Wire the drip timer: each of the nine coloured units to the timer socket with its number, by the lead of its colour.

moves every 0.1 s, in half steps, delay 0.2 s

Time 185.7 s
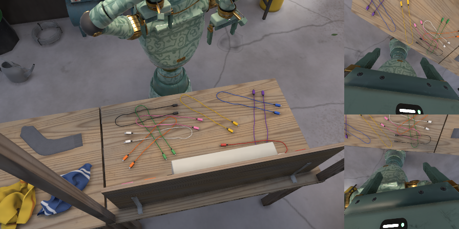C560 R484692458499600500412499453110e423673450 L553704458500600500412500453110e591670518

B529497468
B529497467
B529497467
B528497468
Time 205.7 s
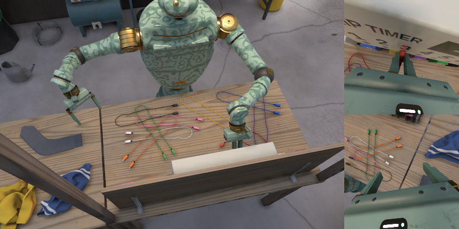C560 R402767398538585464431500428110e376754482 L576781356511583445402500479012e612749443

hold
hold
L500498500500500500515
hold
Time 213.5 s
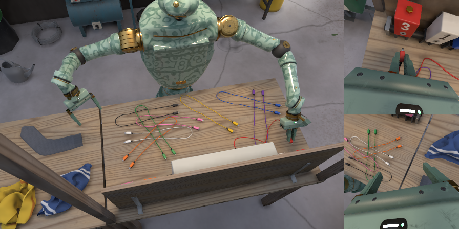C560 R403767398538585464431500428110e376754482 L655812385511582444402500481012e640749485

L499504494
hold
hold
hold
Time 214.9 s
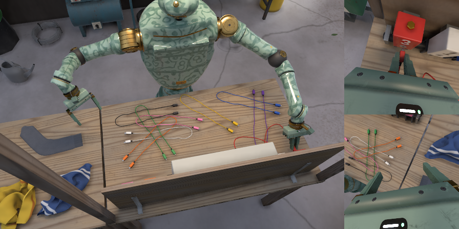C560 R403767398538585464431500428110e376754482 L658813375512582444402500480012e635753474

L504500476
L505500479
L503500485
L502500494
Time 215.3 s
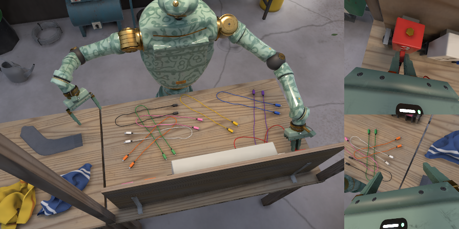C560 R402767398538585464431500428110e376754482 L659813373511583446402500480013e633753470

L501500503
L499500504
hold
hold
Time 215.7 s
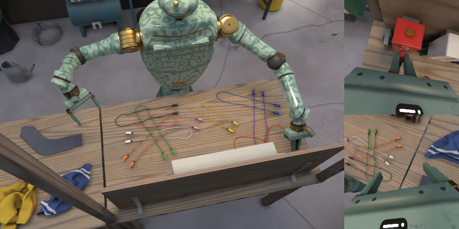C560 R403767398538585464431500428110e376754482 L659813373512582445402500480012e634753472

L497500501499500502515
hold
hold
hold
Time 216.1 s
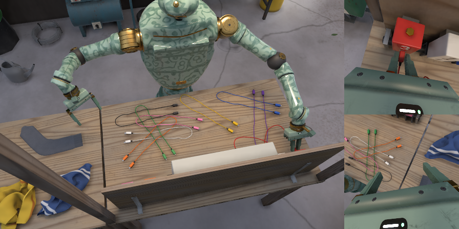C560 R403767398538585464431500428110e376754482 L658813373512582444402500479027e634753472

L499496504
L497482515
L496464527
L495438535494498498500
L491416538487496498500
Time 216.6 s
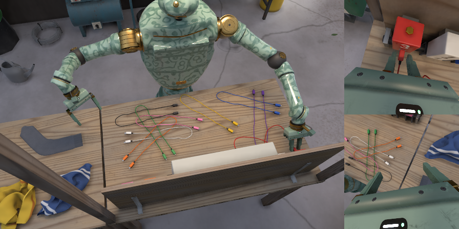C560 R403767398538585464431500428110e376754482 L658811375512582444402500479027e636751476

L488394521474494499500
L486382503463492497506
L478380497456488494500
L463392501456486494500
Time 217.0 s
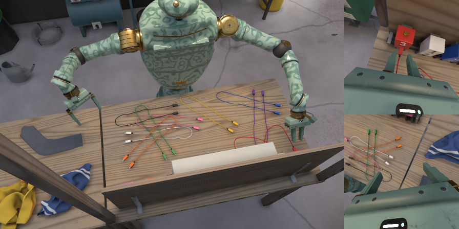C560 R403767398538585464431500428110e376754482 L656795381515576436403499476027e641745487

L433422513460484495500
L407462526470482494500
L396496538481482496500e498514511
L400518548489480498500e494526498
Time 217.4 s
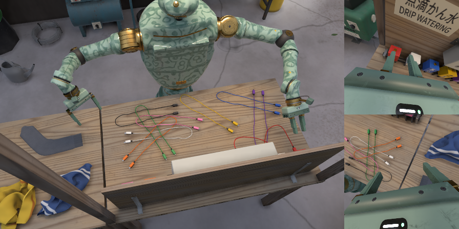C560 R403767398538585464431500428110e376754482 L648774381525553419406495467033e644739497

L401532556496480499500
L402538562500478500500
L406544567504478501500
L409550566508476503500
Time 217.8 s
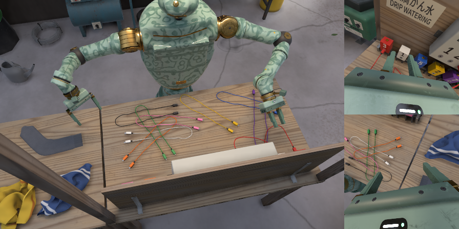C560 R403767398538585464431500428110e376754482 L624777393539544419412493453033e642748496

L414558565513474506500
L418568563516474509500e427614469
L427582557521472512500e416612481
L437594554528472516500e404608495
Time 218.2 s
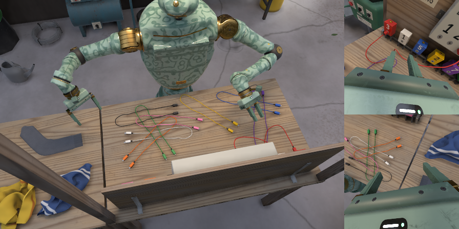C560 R403767398538585464431500428110e376754482 L605787407551550430421494438033e631769491

L447598546529472518500e407590509
L456598540525474517500e418568514
L472578527515480513500
L485554514509488508500
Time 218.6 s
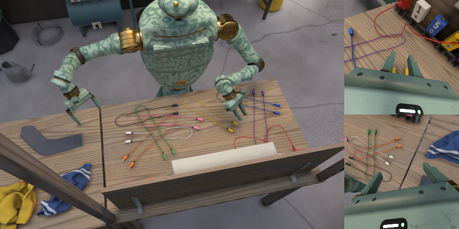C560 R403767398538585464431500428110e376754482 L594804416556565448434497425033e616785491

L494530505
L499514502502498501500
hold
L499502502
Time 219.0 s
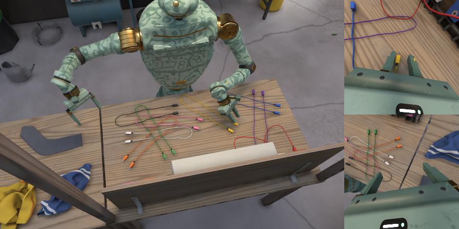C560 R403767398538585464431500428110e376754482 L590817420556572460442499418033e609790493

hold
L500500500
hold
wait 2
L506528502500502500494
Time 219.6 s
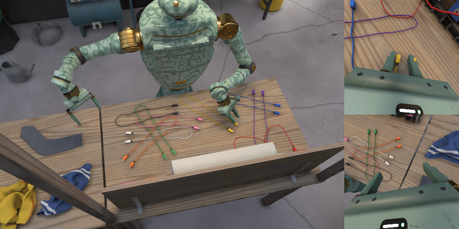C560 R403767398538585464431500428110e376754482 L590817420556572460443499418033e608791493

L512556501499504497500e534478497
L510554500
L504540501
L499522502
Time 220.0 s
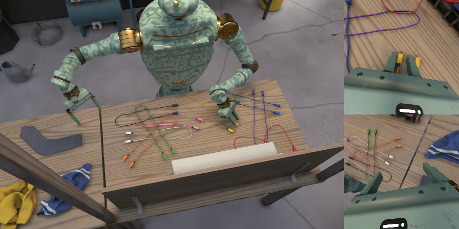C560 R403767398538585464431500428110e376754482 L592826420557571459441500419027e613788492

L500512500
hold
hold
hold
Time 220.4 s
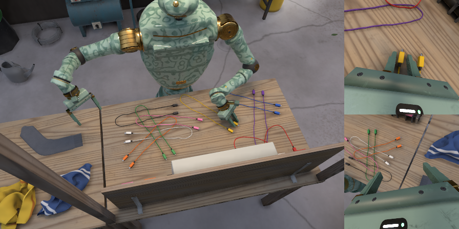C560 R403767398538585464431500428110e376754482 L592829420557571459441500419027e613788492

L501500503500500500472
hold
hold
hold
hold
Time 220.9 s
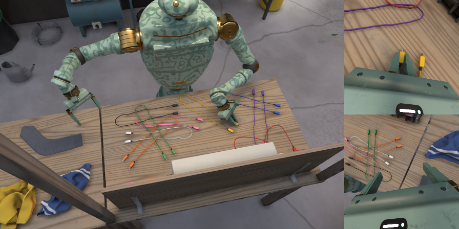C560 R403767398538585464431500428110e376754482 L592829421557571459441500419012e613788492

hold
L492480504
L486456510500502500500
L486426510498506496500e490508508
L490404508496508492500e489508505
L499390497492514487500e497502498
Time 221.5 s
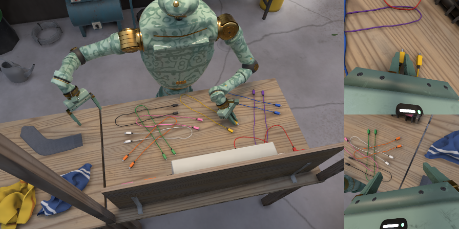C560 R403767398538585464431500428110e376754482 L590823422556571458440500420012e611789494

L506384487489520485500e508494488
L510382475487524484500e516484472
L507388458489524485500e519478458
L495406436491526489500e518470435
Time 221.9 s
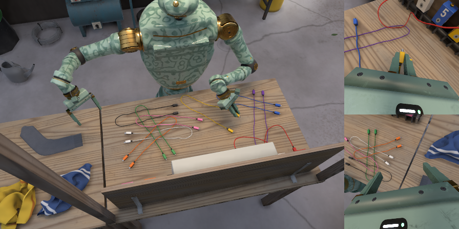C560 R402767398538585464431500428110e376754482 L589803421556565449432500426012e612789493

L481422414495528494500e515462418
L462442406498530499500e505462411
L445462407502530504500e499460417
L438504417507534507500e507458437
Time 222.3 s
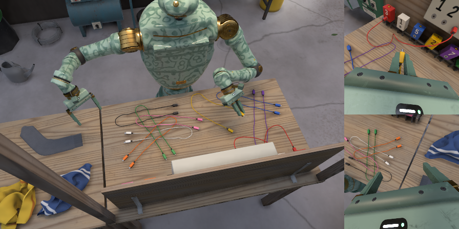C560 R403767398538585464431500428110e376754482 L587781406548557434418502443012e614781475

L442548429512536511500e519460465
L458582445515534510500e524472490
L474598453515530510500e518482502
L488596450512522508500e509492501
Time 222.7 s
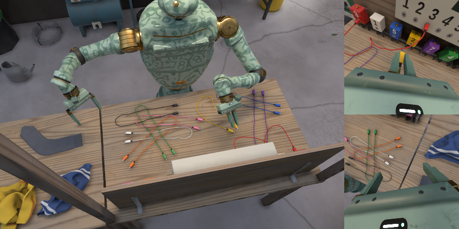C560 R402767398538585464431500428110e376754482 L576783390532563429408501460012e615775466

L498586443508516506500e497496491
L505576433506512502500
L509564434502508501500
L510548446
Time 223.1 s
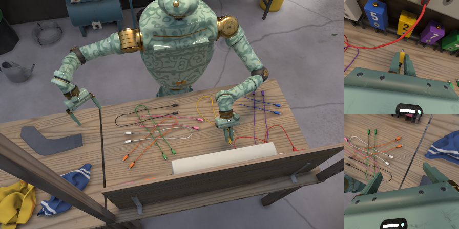C560 R403767398538585464431500428110e376754482 L573805377516571431403500477013e615773464

L509532462500502500500
L505520479500502500500
L502510489
L502504497
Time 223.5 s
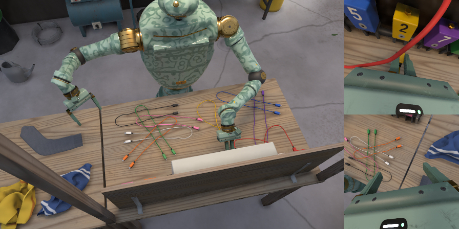C560 R403767398538585464431500428110e376754482 L575814366514571431402500480013e612773460

hold
hold
hold
hold
L507496490
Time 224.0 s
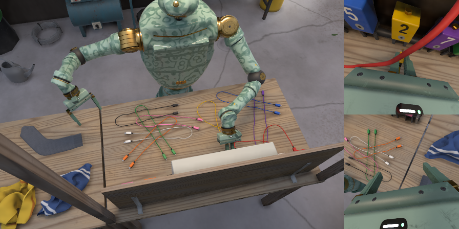C560 R403767398538585464431500428110e376754482 L575815366514571431402499480012e612773460

L514492480
L516490477
L515492479
L514496480501500498500
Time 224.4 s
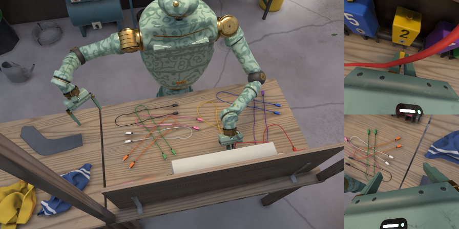C560 R403767398538585464431500428110e376754482 L577814363514571431402499480012e612772459

L509498480
L505500479
L505500479500498500500
L506500477
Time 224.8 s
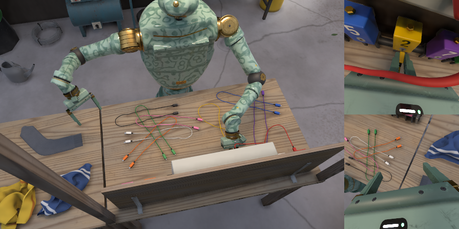C560 R402767398538585464431500428110e376754482 L579813358514572432402500480012e610771456

L507500476
L506500480
L504500483e498492492
L503500492
